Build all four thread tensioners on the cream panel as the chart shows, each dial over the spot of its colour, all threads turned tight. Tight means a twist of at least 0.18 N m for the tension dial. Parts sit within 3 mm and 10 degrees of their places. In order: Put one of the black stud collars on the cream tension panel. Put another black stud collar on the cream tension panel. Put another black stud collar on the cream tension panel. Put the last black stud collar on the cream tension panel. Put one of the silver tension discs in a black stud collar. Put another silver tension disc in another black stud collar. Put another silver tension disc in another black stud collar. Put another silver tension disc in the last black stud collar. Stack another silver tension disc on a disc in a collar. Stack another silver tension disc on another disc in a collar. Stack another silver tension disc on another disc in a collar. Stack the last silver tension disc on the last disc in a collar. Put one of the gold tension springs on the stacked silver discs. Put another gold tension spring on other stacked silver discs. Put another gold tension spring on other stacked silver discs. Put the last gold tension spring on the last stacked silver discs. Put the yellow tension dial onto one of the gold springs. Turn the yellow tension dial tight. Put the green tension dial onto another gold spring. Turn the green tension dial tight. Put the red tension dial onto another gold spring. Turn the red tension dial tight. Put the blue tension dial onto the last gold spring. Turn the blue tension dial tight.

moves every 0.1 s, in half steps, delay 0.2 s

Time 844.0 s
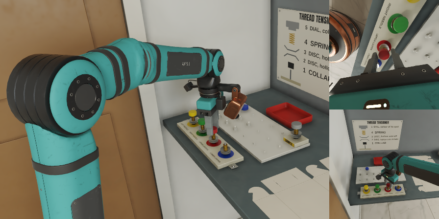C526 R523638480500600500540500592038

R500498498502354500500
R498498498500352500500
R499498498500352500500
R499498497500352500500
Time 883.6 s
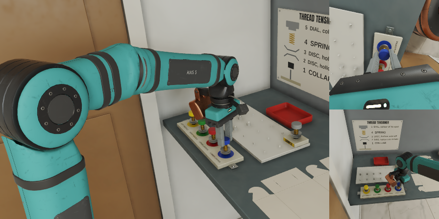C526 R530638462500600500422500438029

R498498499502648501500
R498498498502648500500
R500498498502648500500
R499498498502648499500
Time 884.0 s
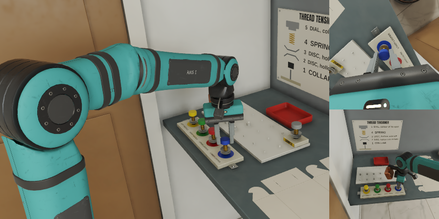C526 R530639462500600500403500523029

R499498498501648502500
R499498499501648501500
R498498499502648501500
R498498499502646501500
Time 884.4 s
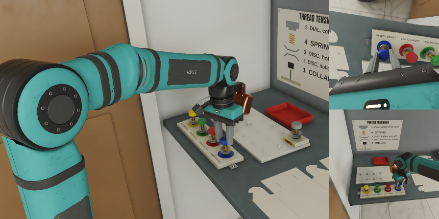C526 R530639462500600500441500581029

R500498498502646500500
R500498498502646500500
R500498498500648500500
R499498498500648500500
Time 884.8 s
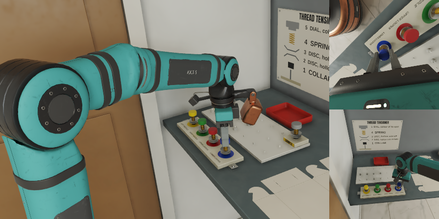C526 R530639462500600500528500596029

R499498498500648500500
R499498499500648500500
R499498497500648500500
R499498497500642500500
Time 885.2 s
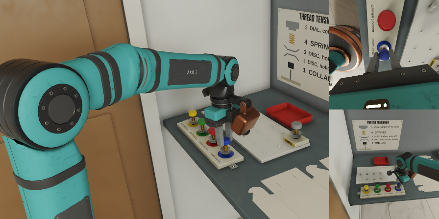C526 R530639462500600500584500555029

R498498498500622500500
R500498498500596500500
R500498498500560500500
hold
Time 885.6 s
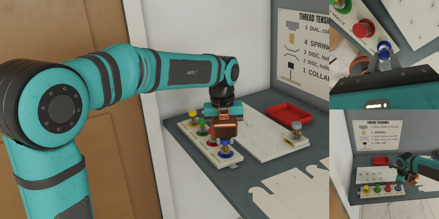C526 R530639462500600500598500480029

hold
hold
hold
R499498498500474500510
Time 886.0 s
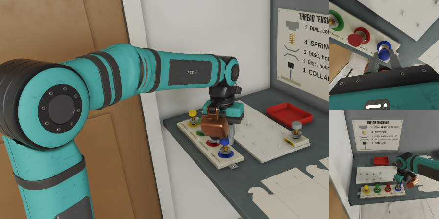C526 R530639462500600500590500456029

R499498498500442500509
R499496498500404500500
R499496496500378500500
R498496498500364500500
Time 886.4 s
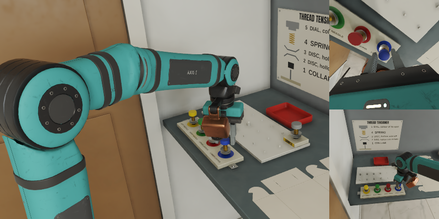C526 R530639462500600500596500471038

R498498498500356500500
R498498498500354498500
R499498497501352498500
R499496497501352498500
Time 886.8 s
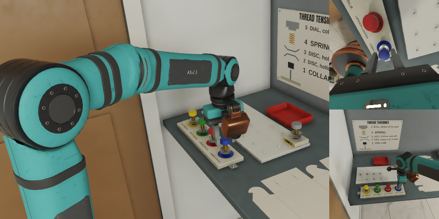C526 R530639462500600500594500534038

R499496499500352500500
R499496498500354500500
R499498498500354500500
R499498496500354500500
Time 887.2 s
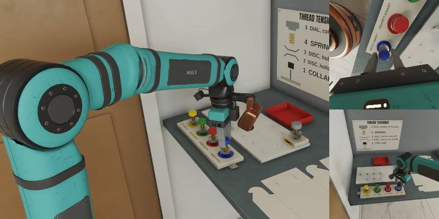C526 R530639462500600500540500591038

R498498496500352500500
R498498498500352500500
R499496497502352501500
R499496497502354501500
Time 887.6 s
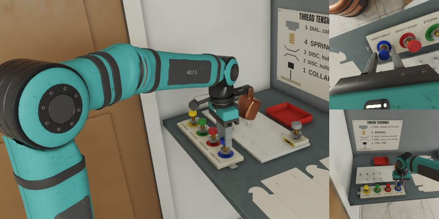C526 R530639462500600500453500588038

R500496497500354500500
R499498498500354500500
R499498498500352500500
R500498498500352500500
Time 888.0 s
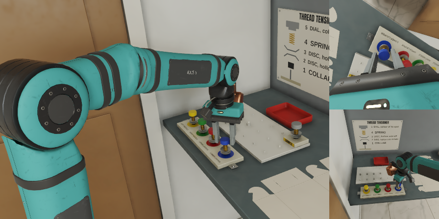C526 R530639462500600500404500527038

R500498498500352500500
R499496498500352500500
R498496499500352500500
R498496499500354500500
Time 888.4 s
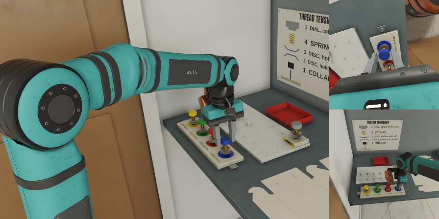C526 R530639462500600500409500458038

R499498499500354500500
R499498498500370500500
R499498496500392500486
R500498498500448500500
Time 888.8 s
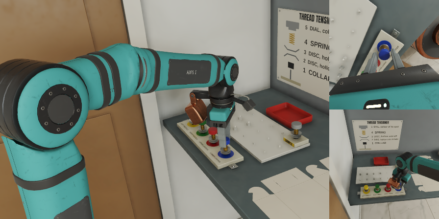C526 R530639462500600500468500405038

R500498498500508500500
R500498498500570500500
R500498498500612500500
R500498498500636500492
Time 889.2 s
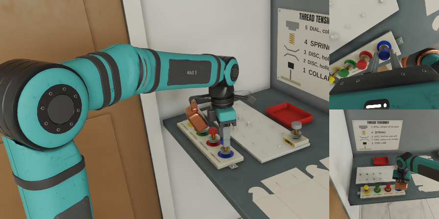C526 R530639462500600500508500400029

R500498498500646500500
R499498498500648500500
R499498498500648500500
R499498499500648500500
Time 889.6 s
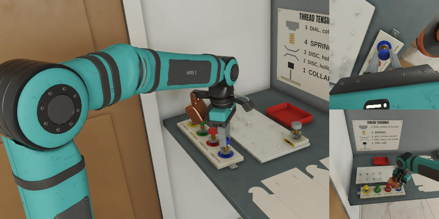C526 R530639462500600500446500416029

R498498499502648501500
R499498497502648501500
R498498498502648500500
R500498498500648500500
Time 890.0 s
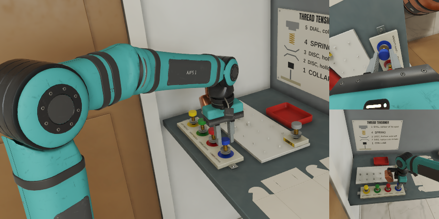C526 R530639462501600500402500481029

R500498498500648502500
R499498498501646502500
R499498498501646502500
R499498499500646500500
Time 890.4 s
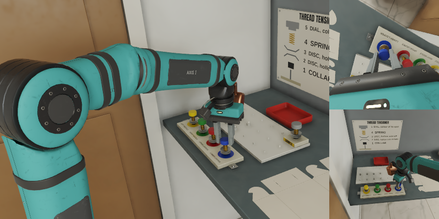C526 R530639462500600500419500558029

R498498499500648500500
R499498497500648500500
R498498498502648500500
R500498498502648500500
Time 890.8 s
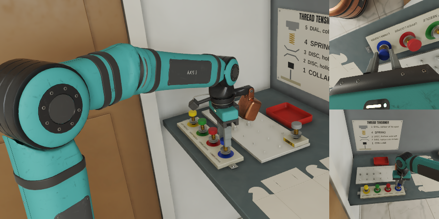C526 R530639462500600500486500599029

R499498498502648499500
R499498498500648500500
R499498498500648500500
R498498499500646500500
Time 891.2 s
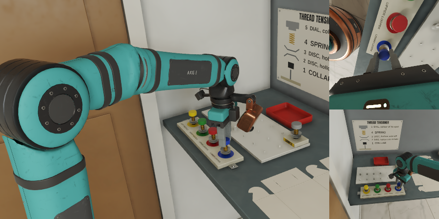C526 R530639462500600500570500572029

R498498499500646500500
R499498498500634500500
R498498498500616500500
R500498498500582500500
